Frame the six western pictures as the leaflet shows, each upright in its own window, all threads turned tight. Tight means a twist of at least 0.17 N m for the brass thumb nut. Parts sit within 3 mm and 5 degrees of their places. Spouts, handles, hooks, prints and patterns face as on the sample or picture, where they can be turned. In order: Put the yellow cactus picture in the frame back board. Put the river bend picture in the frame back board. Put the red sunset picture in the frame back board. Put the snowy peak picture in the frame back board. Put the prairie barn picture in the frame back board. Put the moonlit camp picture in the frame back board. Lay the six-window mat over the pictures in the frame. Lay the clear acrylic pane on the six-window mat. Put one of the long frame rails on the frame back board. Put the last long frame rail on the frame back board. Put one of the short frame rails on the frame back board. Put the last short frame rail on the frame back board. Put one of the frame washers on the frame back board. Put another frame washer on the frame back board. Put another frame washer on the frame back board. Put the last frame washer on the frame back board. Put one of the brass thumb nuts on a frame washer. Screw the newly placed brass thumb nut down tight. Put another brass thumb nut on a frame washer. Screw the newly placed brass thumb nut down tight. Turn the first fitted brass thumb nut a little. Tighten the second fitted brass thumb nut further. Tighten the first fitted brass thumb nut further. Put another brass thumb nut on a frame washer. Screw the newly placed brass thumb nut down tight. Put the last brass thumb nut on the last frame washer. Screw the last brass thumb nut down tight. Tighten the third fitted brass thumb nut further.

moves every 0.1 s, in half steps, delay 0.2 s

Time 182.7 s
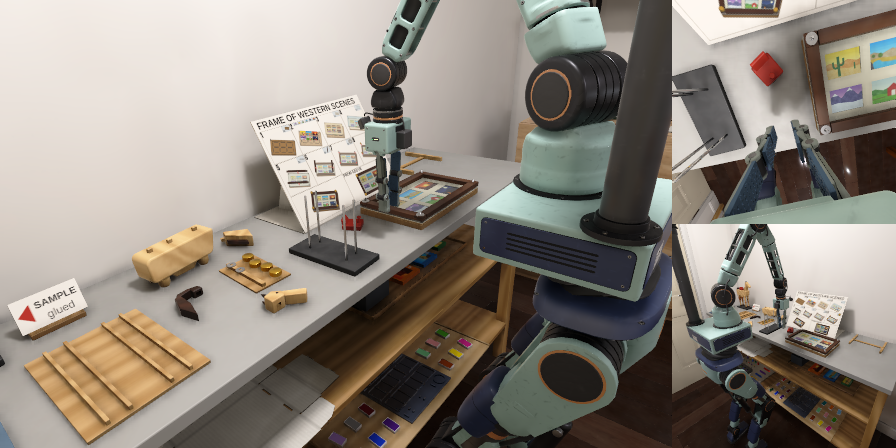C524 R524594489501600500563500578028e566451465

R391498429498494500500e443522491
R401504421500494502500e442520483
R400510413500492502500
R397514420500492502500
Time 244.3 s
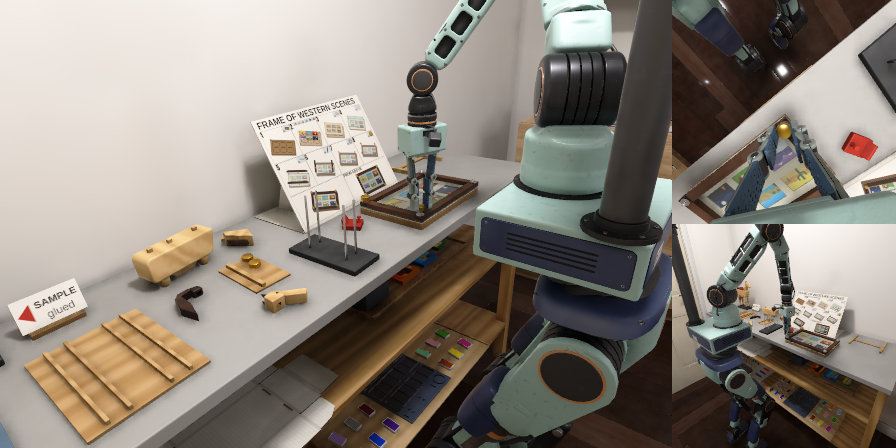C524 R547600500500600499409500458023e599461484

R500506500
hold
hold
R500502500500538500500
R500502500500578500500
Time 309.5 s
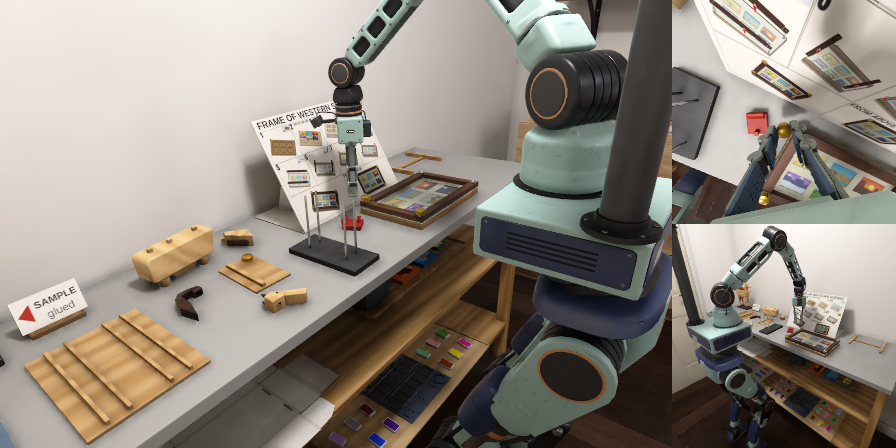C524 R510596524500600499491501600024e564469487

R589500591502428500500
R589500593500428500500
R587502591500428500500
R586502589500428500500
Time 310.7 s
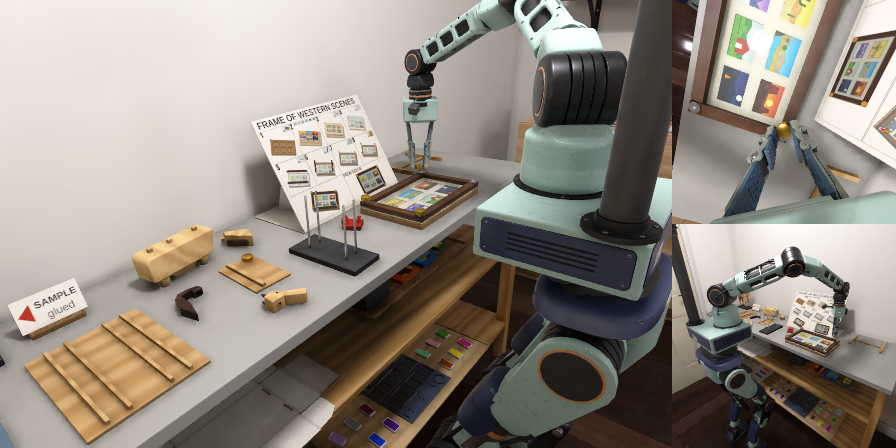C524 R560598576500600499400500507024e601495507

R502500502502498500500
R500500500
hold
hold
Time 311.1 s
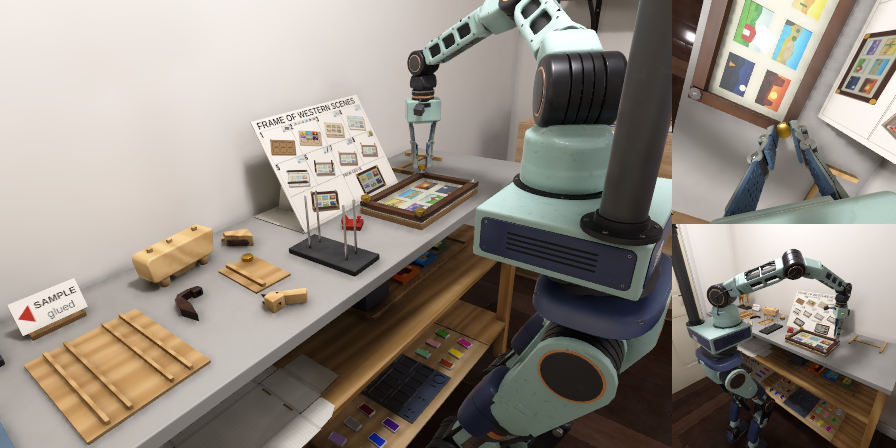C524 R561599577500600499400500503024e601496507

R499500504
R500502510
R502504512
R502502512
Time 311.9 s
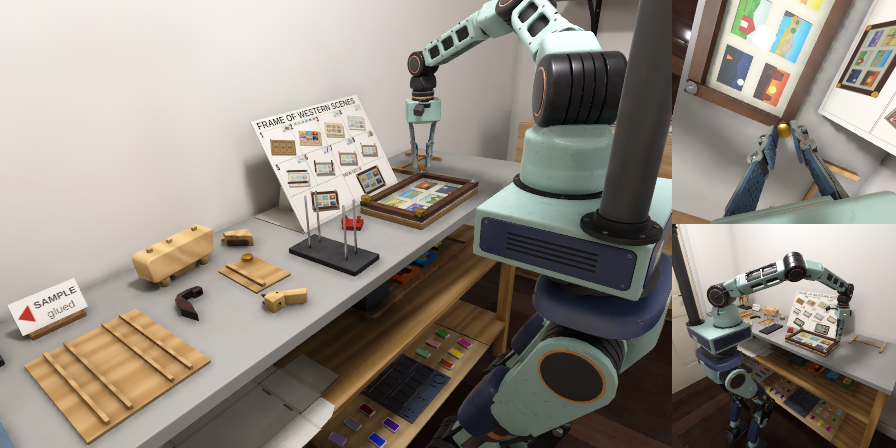C524 R561600579500600499400500503024e600498508

R500508500
R500506498
R500502498
hold
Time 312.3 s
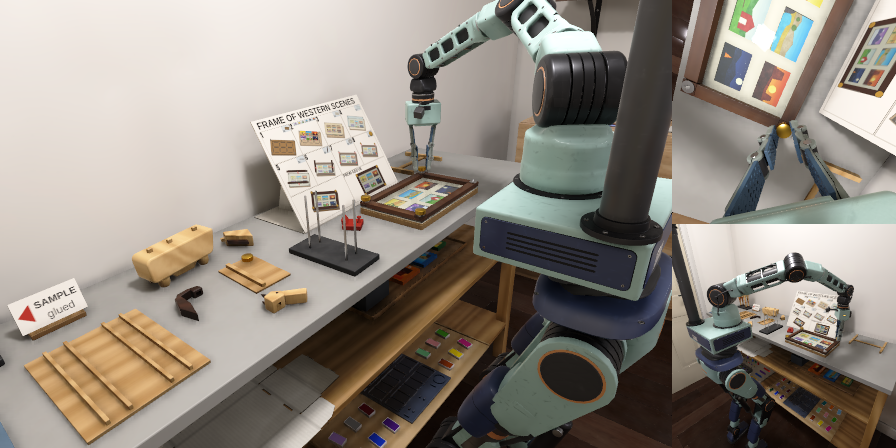C524 R562601580500600500400500503024e600499508

hold
R500502498500538500500e500502502
R500502498500578500500
R500502498498600500500
R498502498498612500500
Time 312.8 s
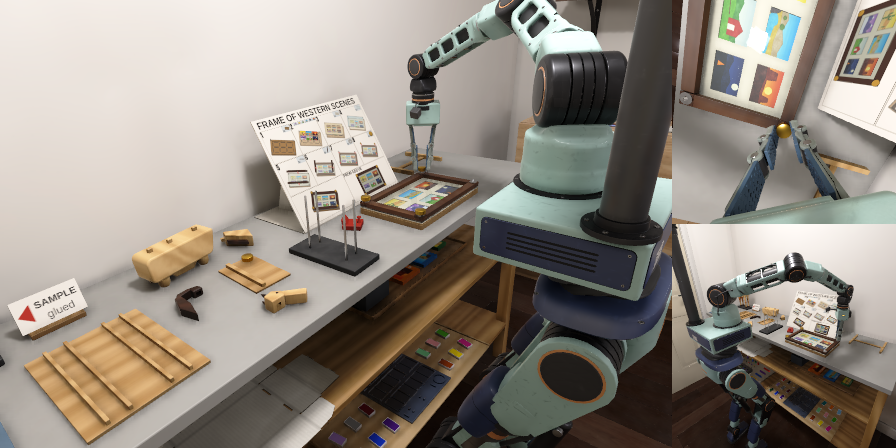C524 R562601580500600500403500523023e600499508

R498502498500616500500
R498502498500618500500
R498502498500618500500
R498502498498618500500
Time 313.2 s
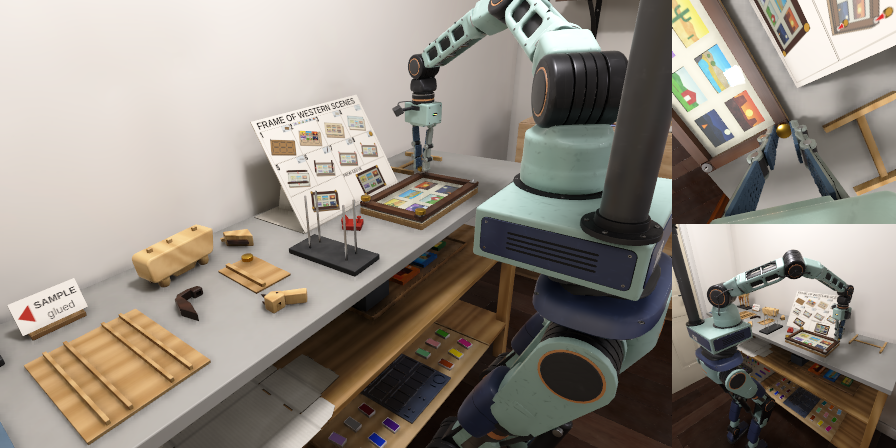C524 R562601580500600500463500593023e595495507

R498502498498618500500
R498502498500616498500e477494498
R498502498498618498500
R500502498498620500500
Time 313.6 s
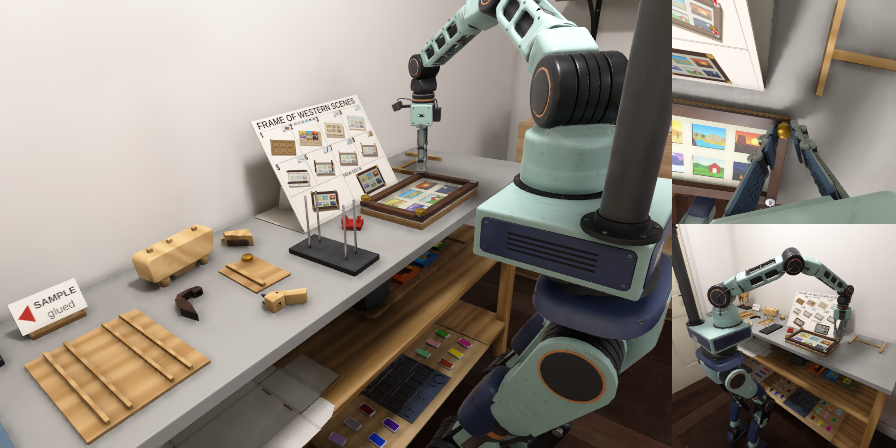C524 R562602580500600500548500588023e589493506

R500502498500618500500
R500502498500618500500
R500502498500616500500
R500502498500618500500
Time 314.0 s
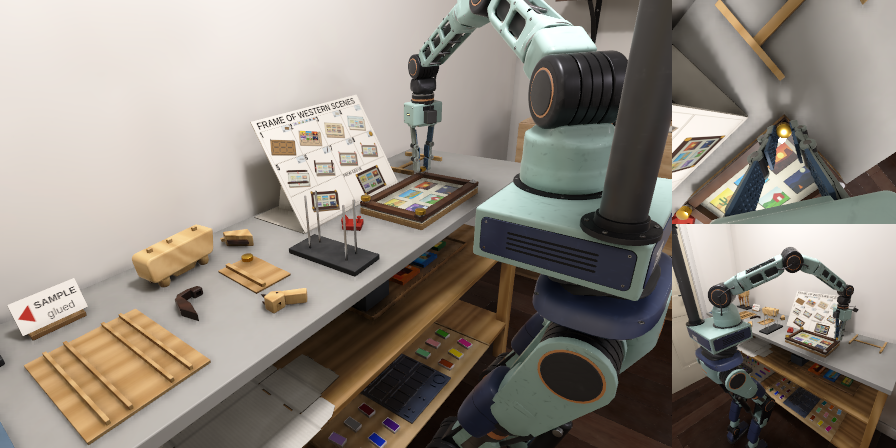C524 R562602580500600499596500527023e585491506

R500502498500620500500
R500502498498616500500
R500502498498618500500
R500502498500618500500e475500497
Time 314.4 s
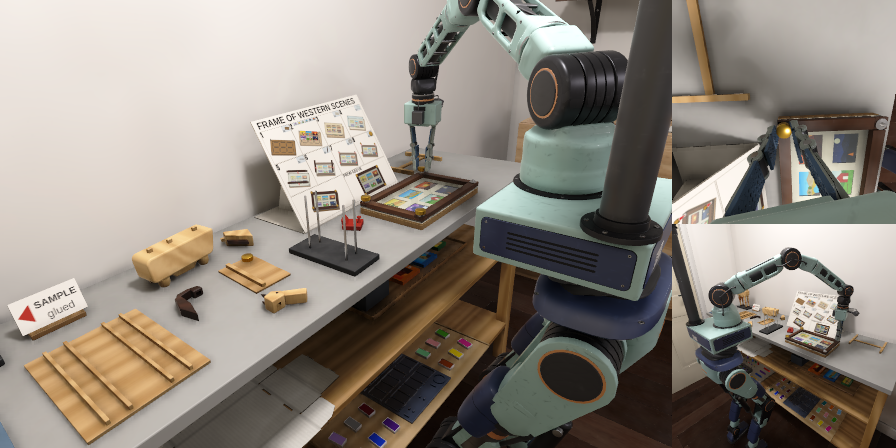C524 R562602580500600499575499433023e577490504

R500502498500620498500
R500502498500620498500
R500502498500618498500
R500502498498616500500
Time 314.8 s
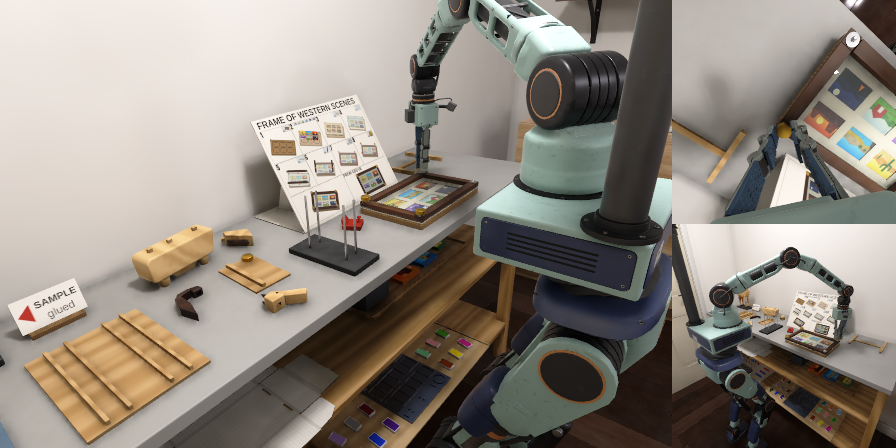C524 R562602580500600499506499400023e573490503

R500502498498604500500
R498502498500584498510
R498502498500516498509
R500502498500444500500
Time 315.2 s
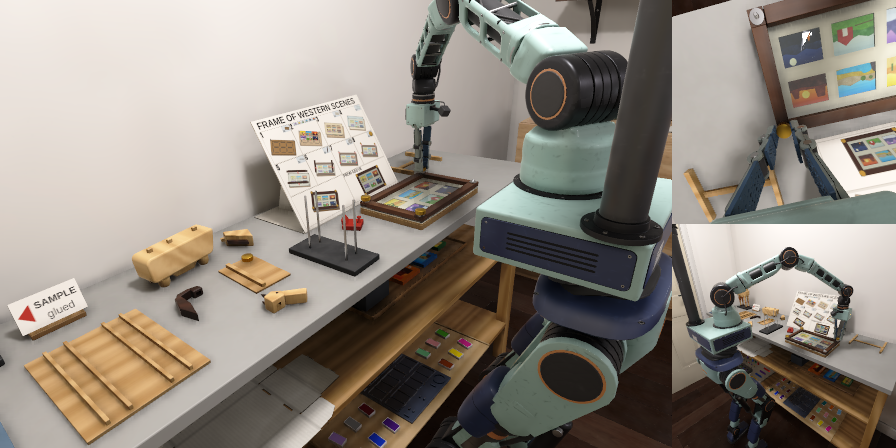C524 R562602579500600499431499428023e567491502

R502498502500404500500e532494508
R500498502500386500500
R500500502500382500500
R500500500500380500500
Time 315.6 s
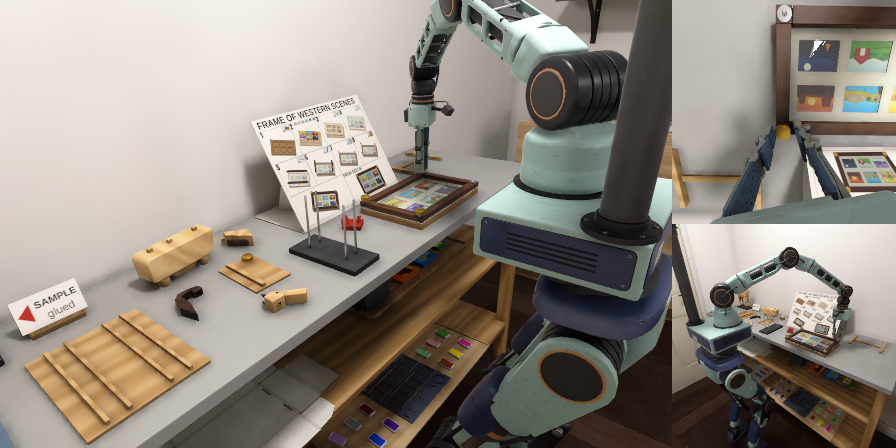C524 R562602579500600499467499406033e568490502

R500500500500380500500
R500500502498382500500
R500500500498382500500
R500500500500384502500
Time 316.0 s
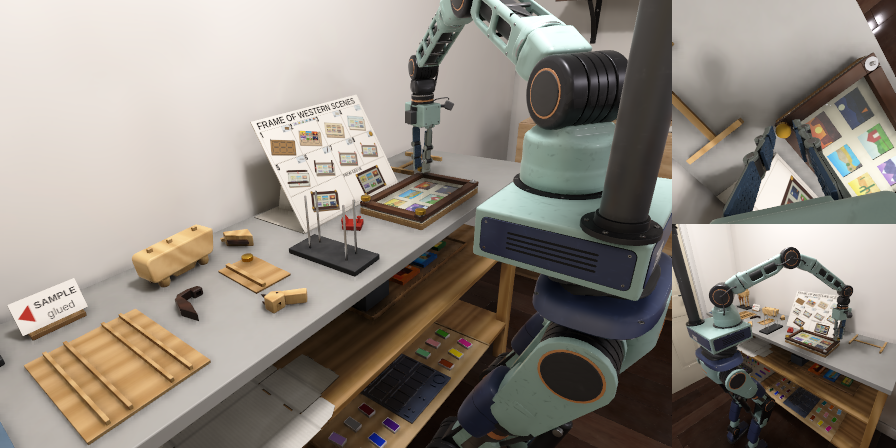C524 R562602579501600499563499422033e576490504

R500500500500382502500
R500500500500380500500
R500502500500382500500e534508508
R500500500500384500500
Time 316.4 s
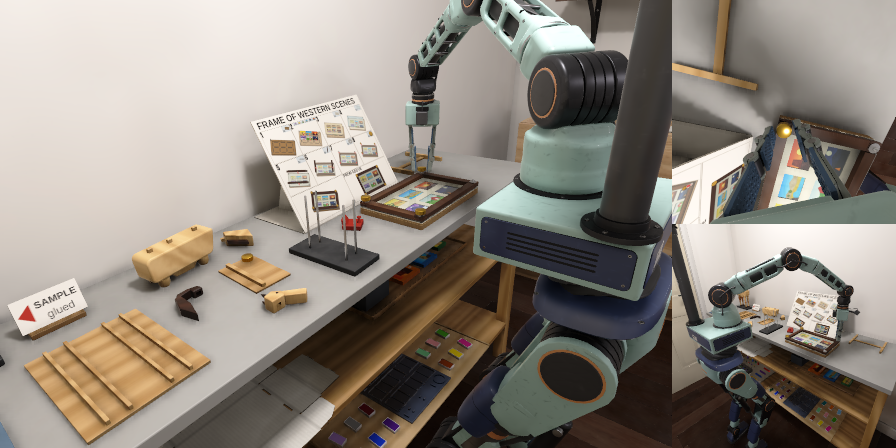C524 R562602579500600499599500490033e580490505

R502500500500382500500
R500500500500382500500
R500500500500384500500
R500500500500382500500
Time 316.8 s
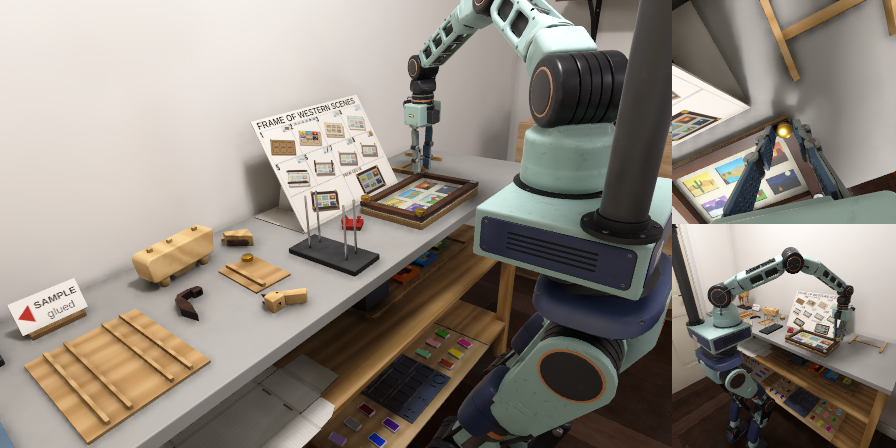C524 R562602579500600499571500570033e587492506

R500500500500382500500
R500500500500380500500
R500500500500382500500e529516505
R500500498500384500500
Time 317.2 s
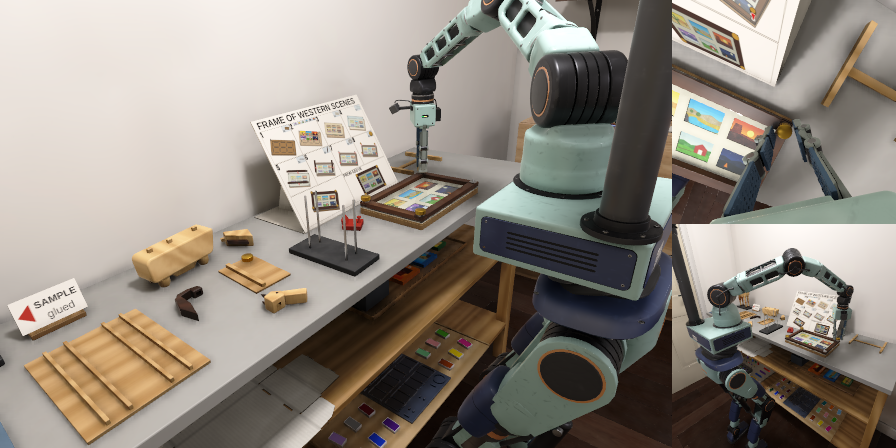C524 R562602580500600499489501599033e592494507

R500500500500382500500
R500500500500386500500
R500502500500394500500
R500500500500414500467
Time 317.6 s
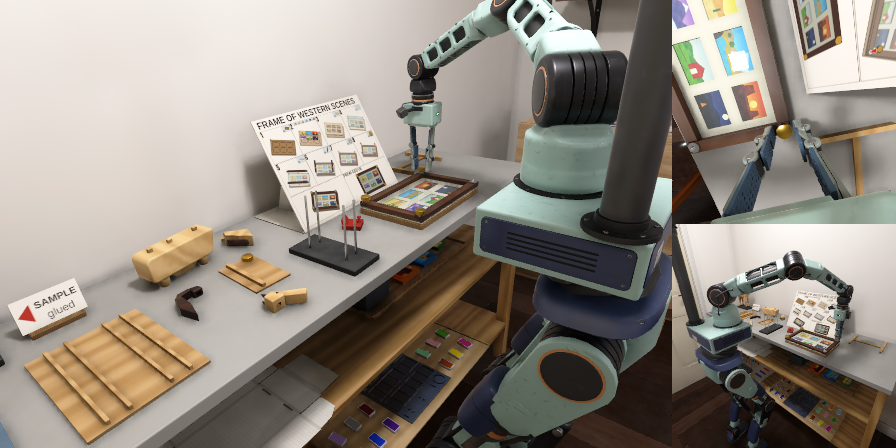C524 R561602579500600500416500554033e597497508

R500500500500484500500
R500500500500556500500
R500500500500598500500e489492498
R500500500500614500500
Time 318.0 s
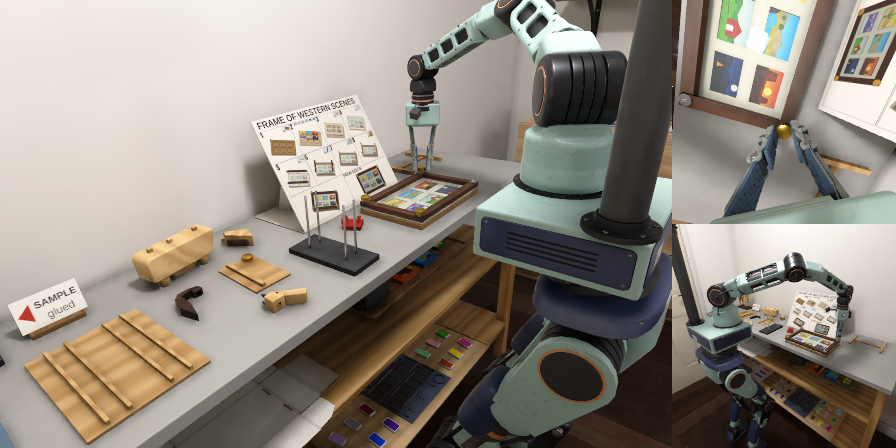C524 R561602580500600500403500522024e600499508

R500500500500618500500
R500500500500620500500
R500500500500618500500
R500500500500618500500
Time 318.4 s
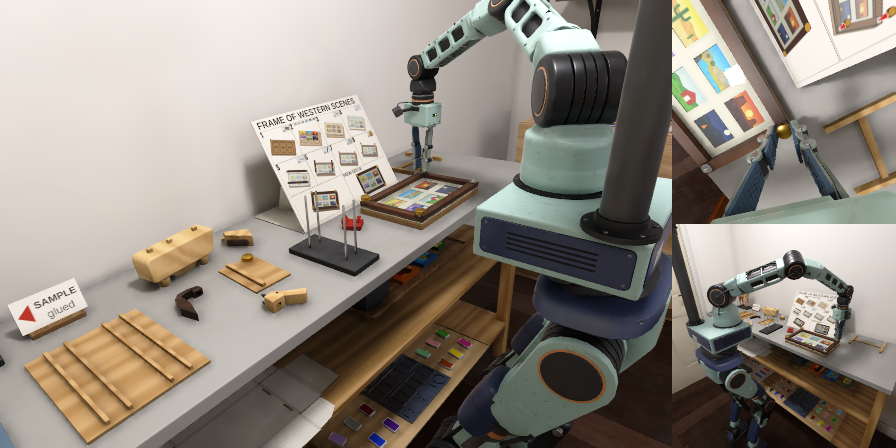C524 R561602580500600499452501588024e596496508

R500500498500618500500
R500500498500618500500
R502500498498618498500e477492494
R500500498498616498500
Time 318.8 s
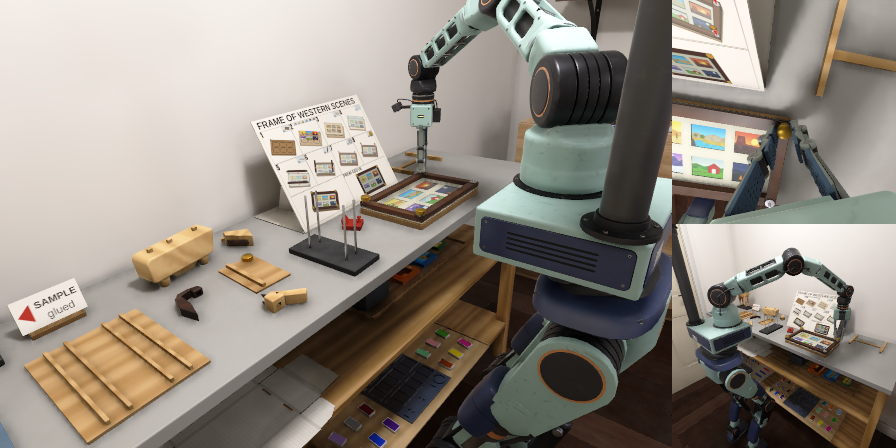C524 R561602580500600500540501592024e591493507

R500500498500618500500
R500500498500618500500
R499500496498618500500
R499500496498618500500
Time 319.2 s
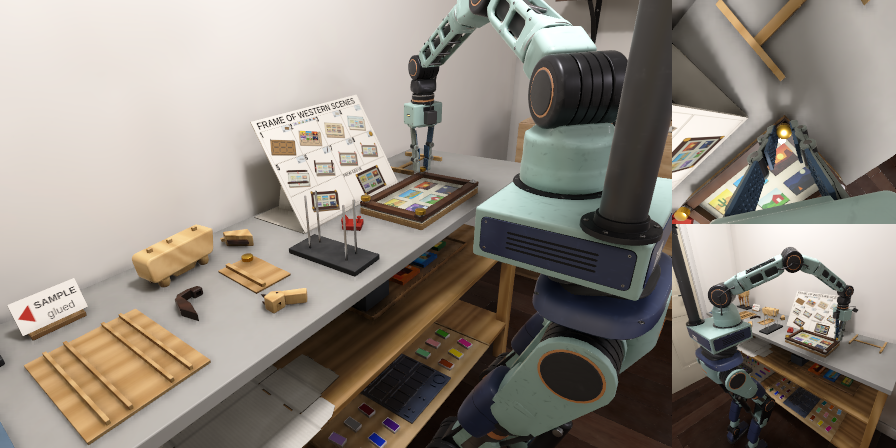C524 R562602580500600500596500527024e585491506

R499500496498618500500e477498496
R499500496498618500500
R497500496500616500500
R497500496500616498500
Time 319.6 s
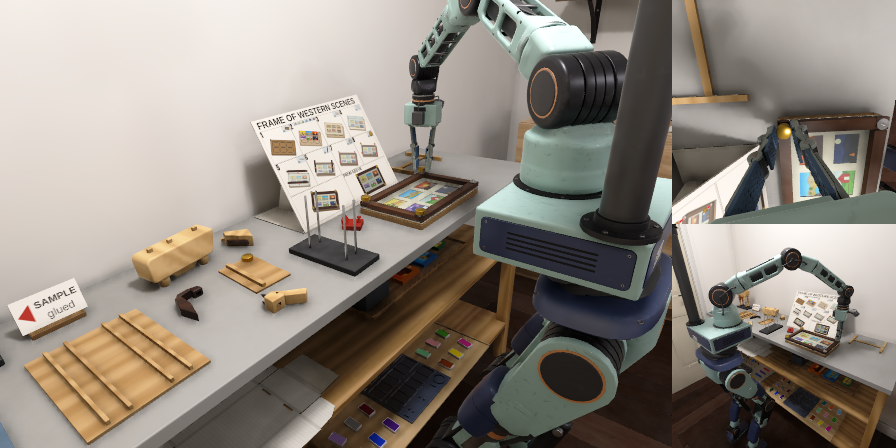C524 R562602580500600499581500441024e579490505

R498500498498620498500
R498500498498616500500
R498500498500618500500
R498500498500616500500e477504498
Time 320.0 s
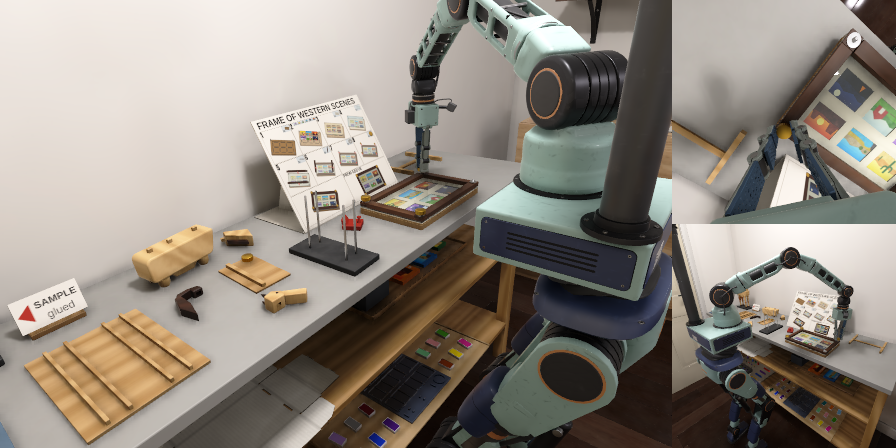C524 R562602580500600499506499400024e572490503

R498500498500608500500
R498500498500592500500
R498500500500552500500
R498500500500516500500
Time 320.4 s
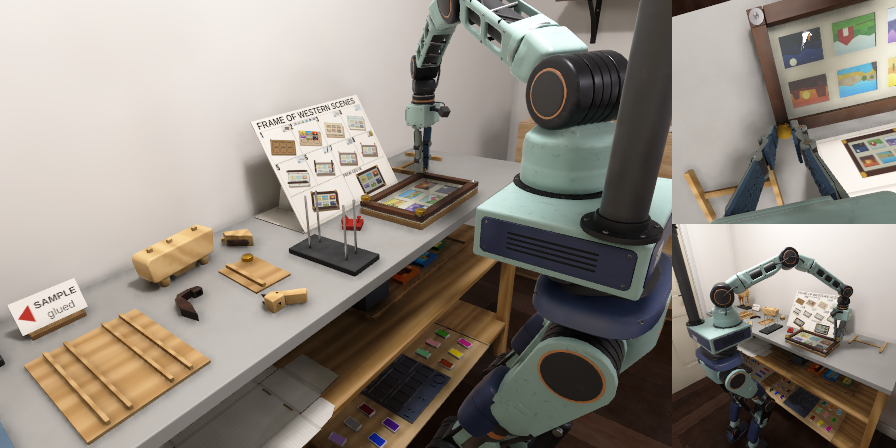C524 R562602579500600499430499429024e567491502

hold
R498500500500500500500
R498500500500494500510
R498500500500462500509
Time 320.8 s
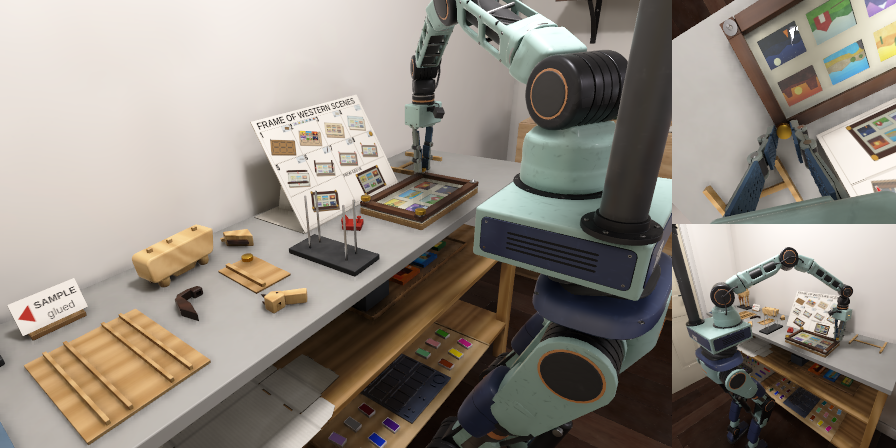C524 R562602579500600499420500440024e565491502

R498500500500426500500
R502500500500402500500
R502500500500388500500
R502500500500382500500
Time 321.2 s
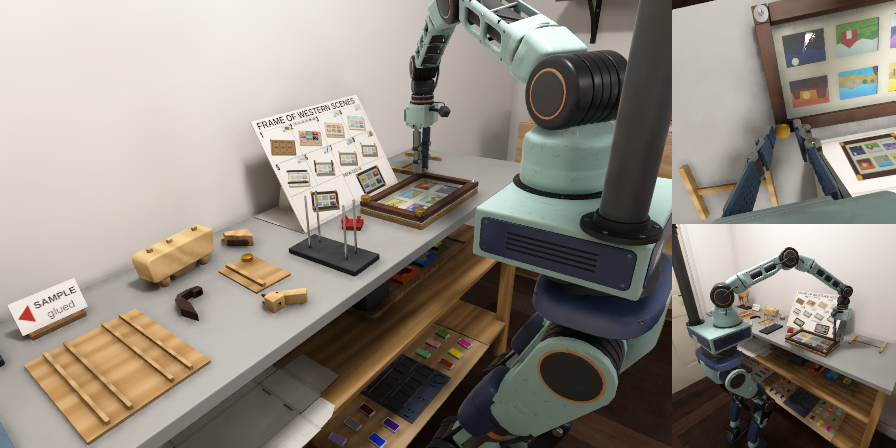C524 R562602579500600499448499415033e567491502

R500500500500384500500
R500500500500382500500e534500508
R500500500500382500500
R502500502500382500500
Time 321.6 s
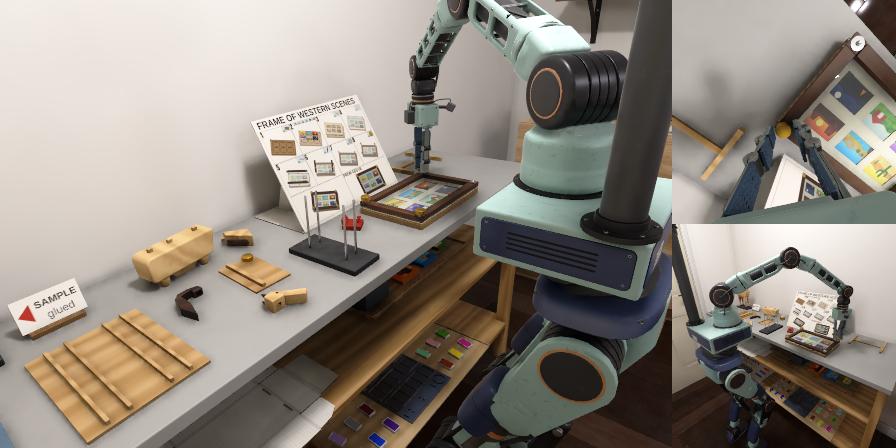C524 R562602579500600499533499406033e572490503

R500500500500382500500
R500500500500382500500
R500500500500384500500
R500502500498382500500
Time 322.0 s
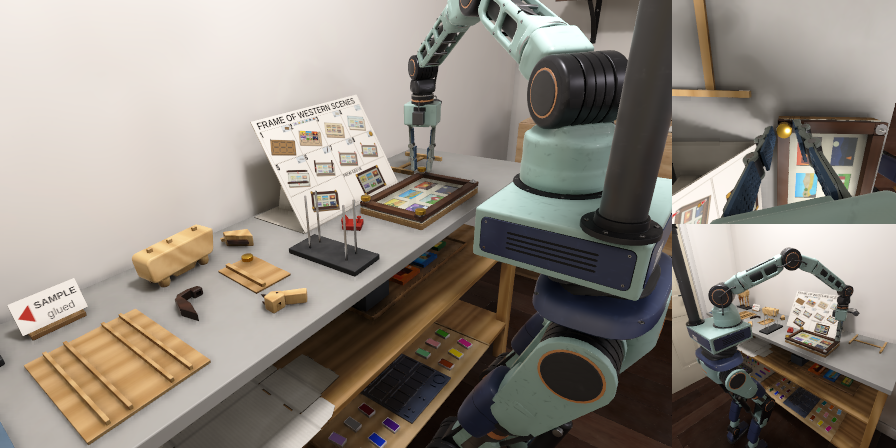C524 R562602579500600499594499467033e579490505

R500502498498384500500
R502500500500384500500e534508506
R500498500500382502500
R500500500500380502500
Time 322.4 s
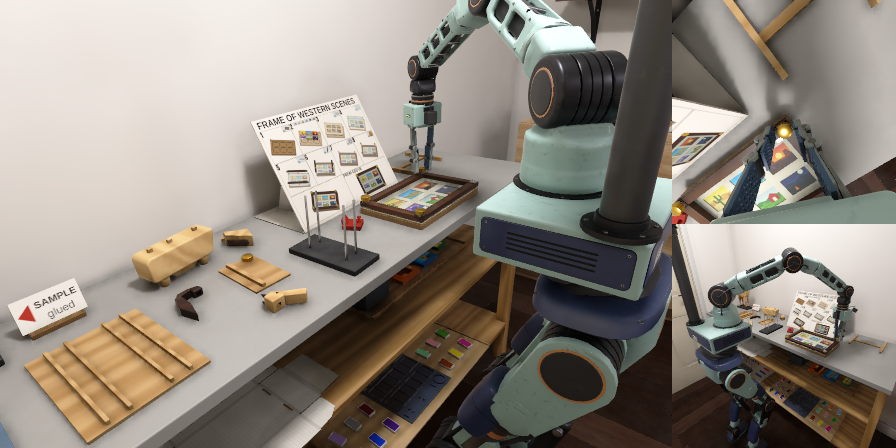C524 R562602579500600499585500553033e585492506

R500502500500380500500
R500500500500382500500
R500500500500382500500
R500500500500382500500
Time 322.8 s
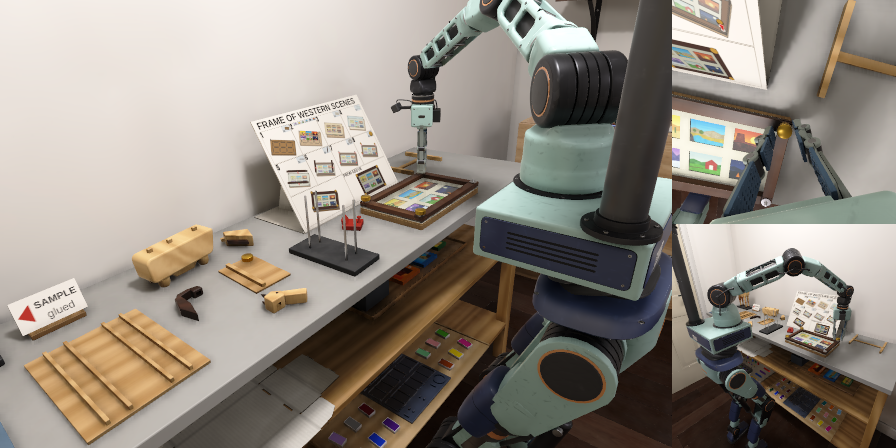C524 R561602579500600499512501599033e591494507

R500500500500382500500e527518505
R500500500500382500500
R500500500500382500500
R498500500500394502500
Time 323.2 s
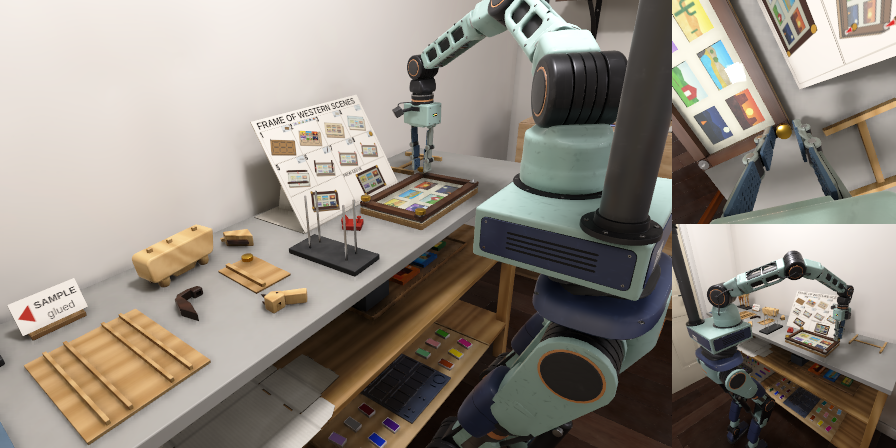C524 R561602580500600499430501572033e596497508

R500500500500418502467
R502502500500484500500
R500500500500554500500
R498500500500596500500
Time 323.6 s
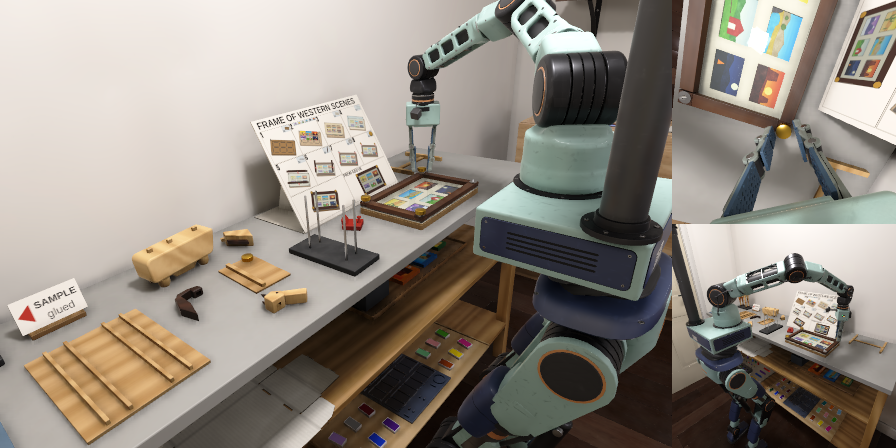C524 R562602580500600499401500517027e600499508

R500498500500614500500e483486497
R500498500500618500500
R500498500500618500500
R500498500500618498500
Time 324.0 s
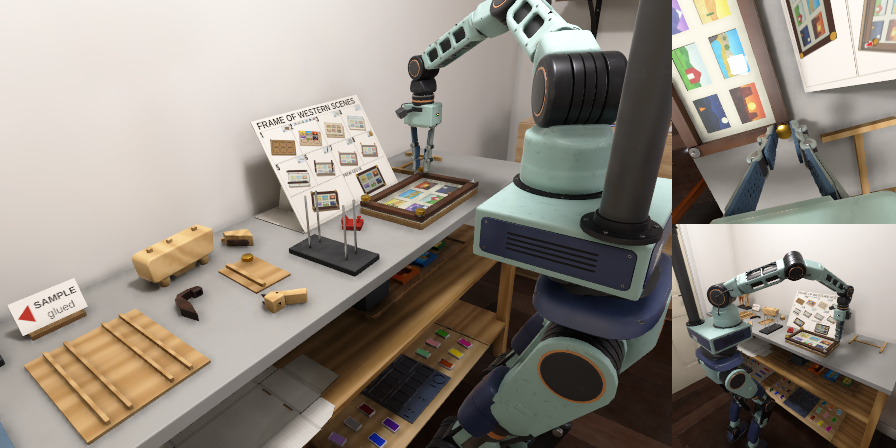C524 R561602580500600499443500582024e596496508

R500498500500620498500
R500498498500618500500e479488498
R500498498500616500500
R500498498498618500500
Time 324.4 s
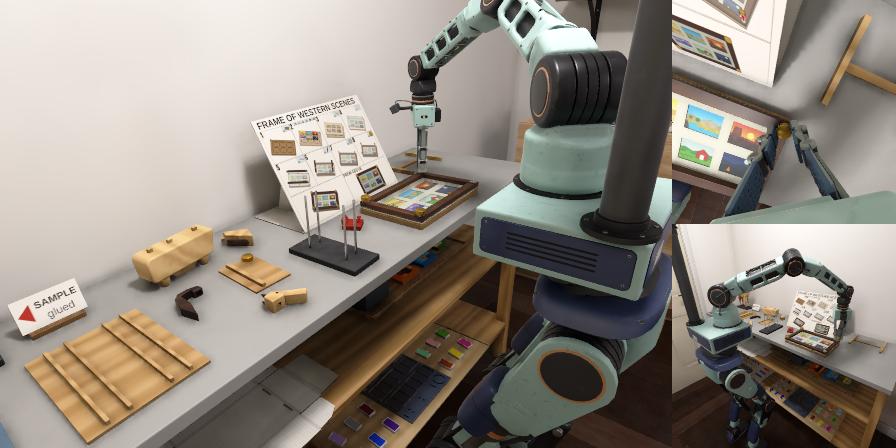C524 R561602580500600499518501598024e592494507

R500498498498618500500
R500498498498618500500
R500498498498616498500
R500498498498618498500
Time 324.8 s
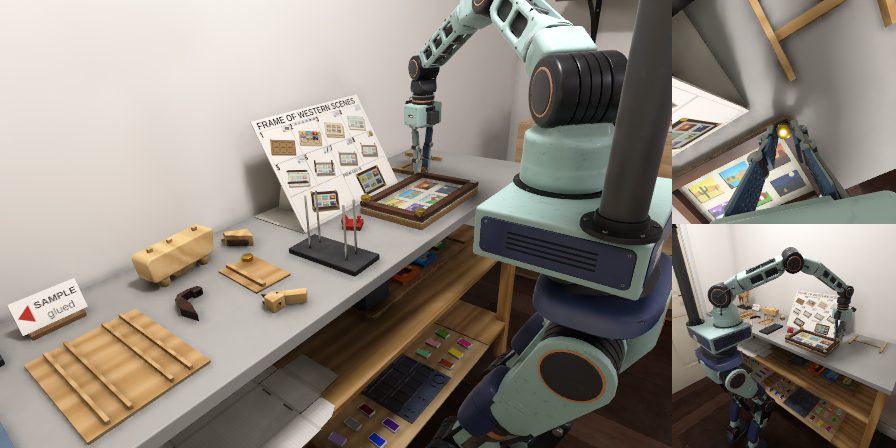C524 R562602580500600499593501538024e585491506

R500500498500618500500e477494494
R500500498500618500500
R498500498500616498500
R498500498500620498500
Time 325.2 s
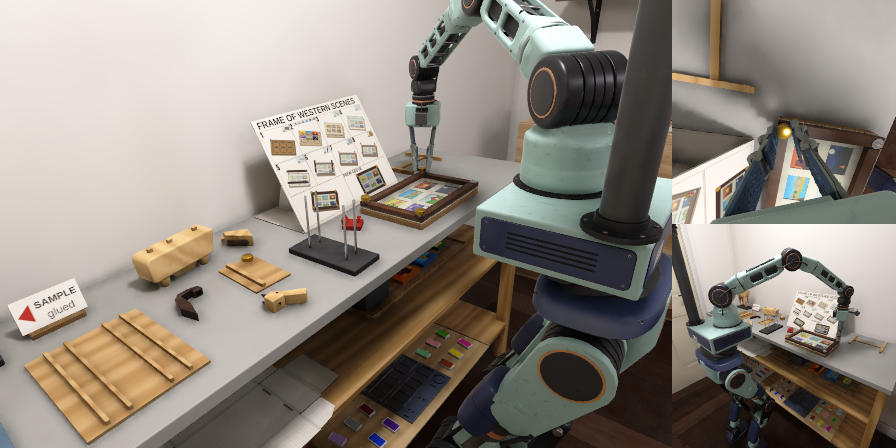C524 R562603580500600499592500462024e581491505

R498500498500616500500
R498500498500616500500
R498500498500618500500
R498500498500618500500e477502496
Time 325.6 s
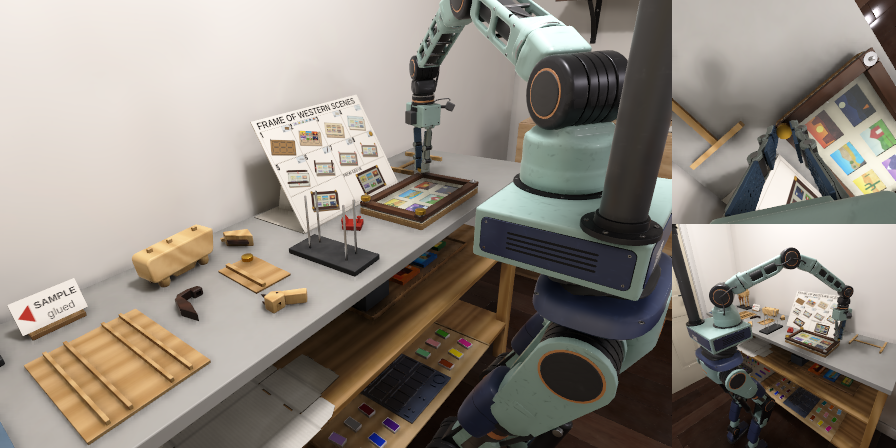C524 R562603580500600499517499401024e572490503

R498500498500618500500
R498500498500604500500
R498498498498584500510
R498498500498516500509
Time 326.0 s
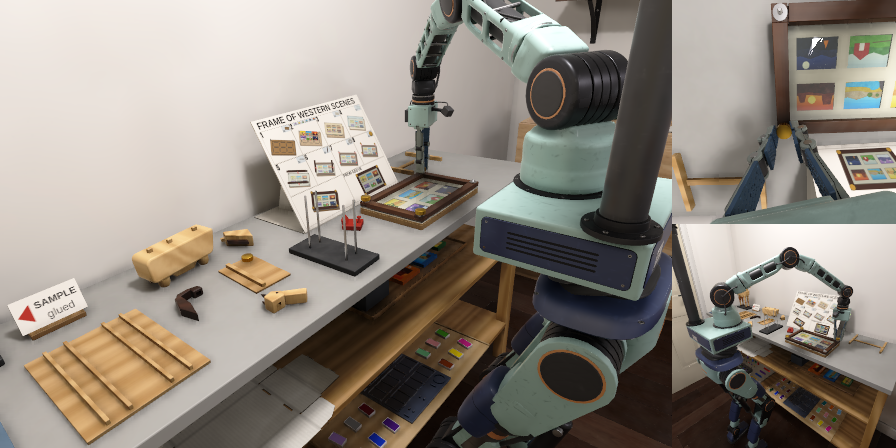C524 R562603579500600499444500417024e568491503

R500500500500444500500
R502502500502404500500
R502500500500388500500
R500500500500384500500
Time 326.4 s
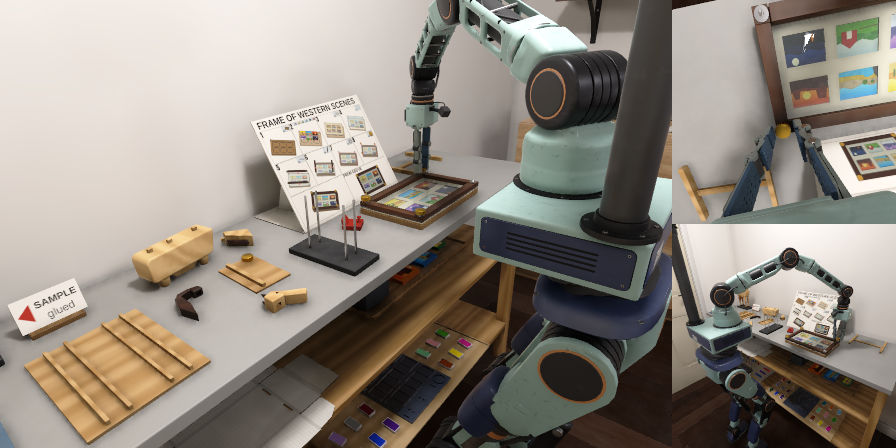C524 R562603579500600499448499414033e567491503

R500500500500382500500
R500500500500380500500e536498507
R500500500500382500500
R502500502500382500500
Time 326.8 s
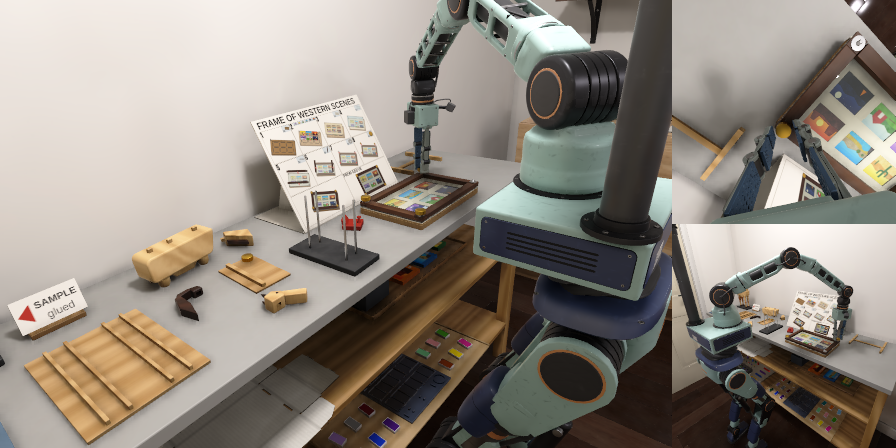C524 R562602579500600499533499406033e572490503

R500500500500384500500
R500500500500384500500
R500500500500382500500
R500500500498382500500
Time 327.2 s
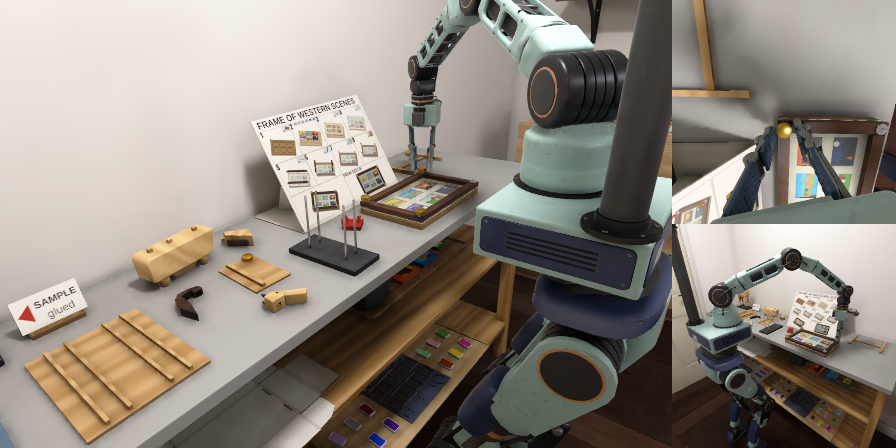C524 R562602579500600499594499467033e579490505

R500500500498382500500
R502500500500380500500e534510506
R500500500500382502500
R500502500500384502500
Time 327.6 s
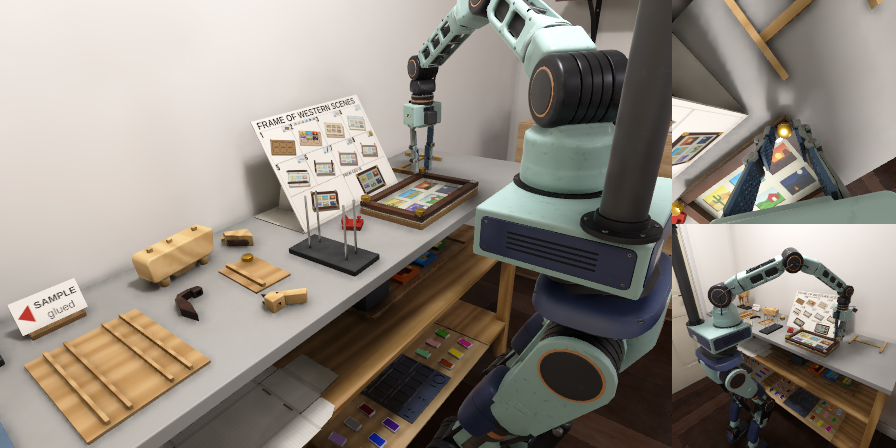C524 R562602580500600499584500553033e585492506

R500502500500382500500
R500500498500382500500
R500498500500384500500
R500500500500384500500
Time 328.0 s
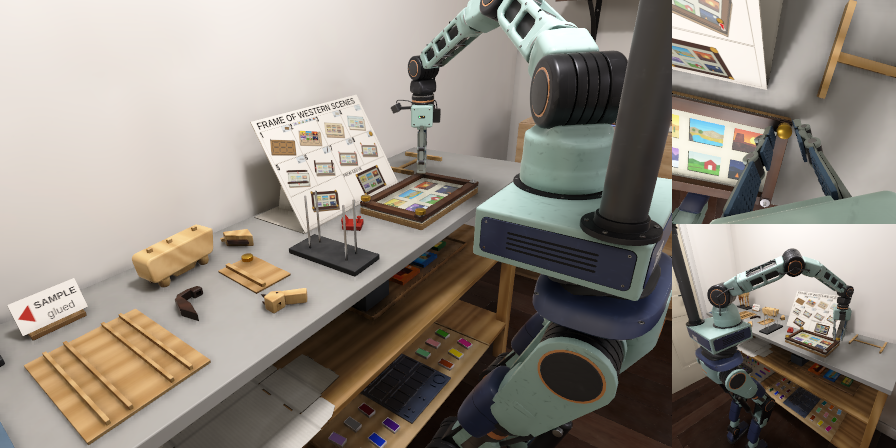C524 R561602579500600499511501599033e591494507

R500500500500382500500
R500500500500382500500e527516503
R500500500500386500500
R500502500500396502500
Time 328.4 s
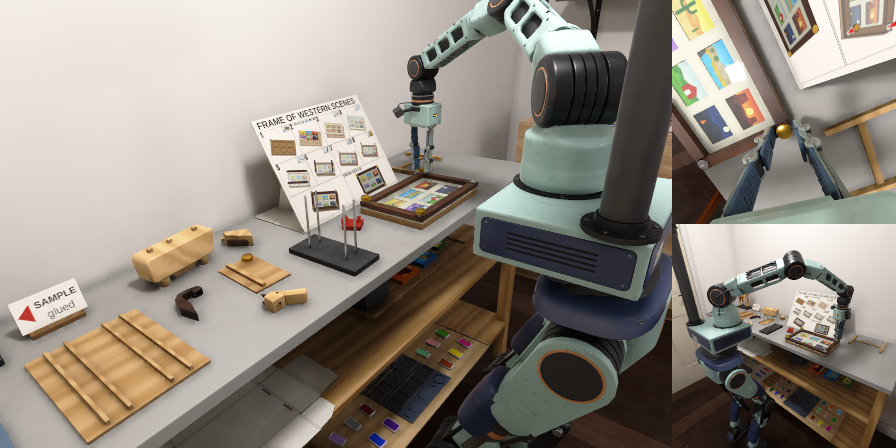C524 R561602580500600499422501563033e597498508

R500500500500412502500
R500500500500446500500
hold
hold
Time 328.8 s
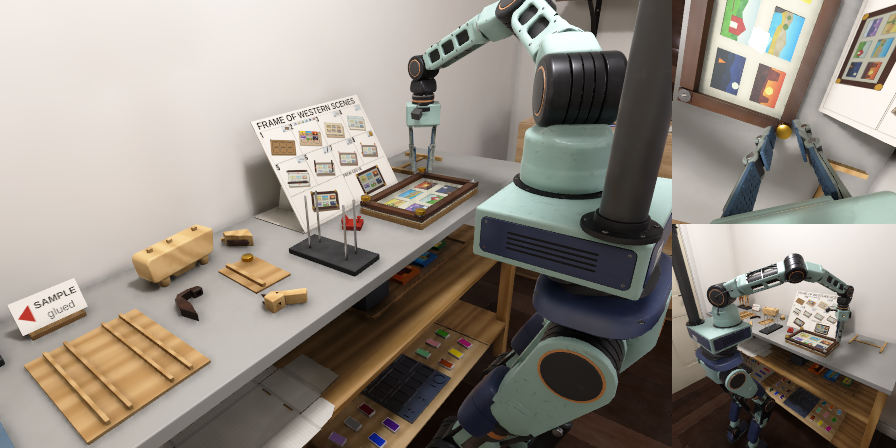C524 R561602580500600499400500504033e601500508

R500500500
R500500500500506500467
R500500500500538500500
R500500500500574500500
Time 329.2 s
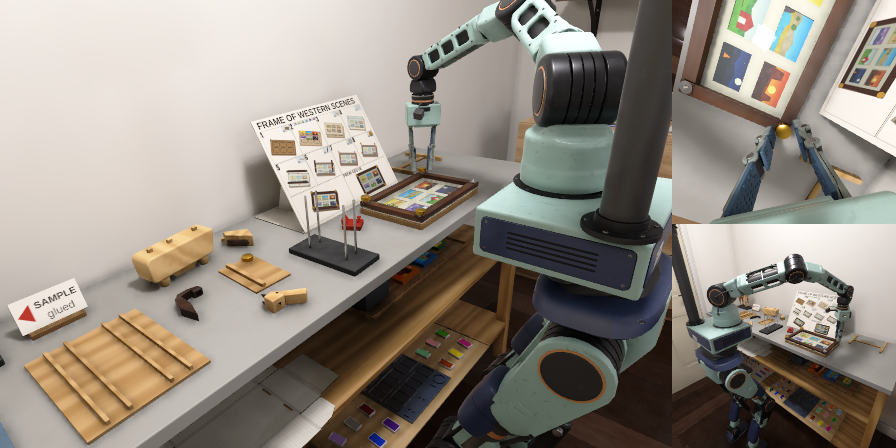C524 R561602580500600499400500504033e600500508

R500500500500600500500e487490498
R498500498500612500500
R498500498500618500500
R500500498500616500500
